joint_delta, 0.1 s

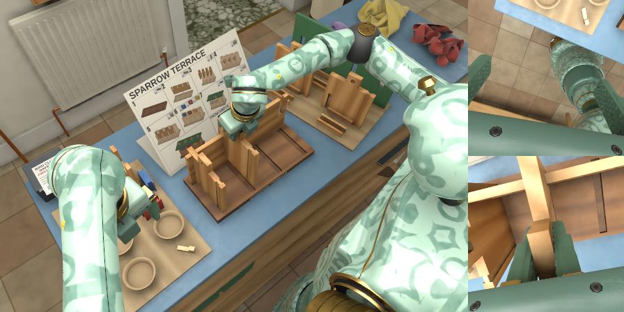R joints 100 15 -97 90 -127 101 53, 500 -34 224, 21 -4 -98, -16 -99 0, 16. L joints 143 62 -118 101 161 -128 83, 402 360 402, 0 0 -100, 0 -100 0, 110. Torso joints 425. Base. Camera 111 406 1005, 37 -41 -83, -74 -67 0

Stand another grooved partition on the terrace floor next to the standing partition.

R471500492497486477514484 L501501500501500500500500 B500500500
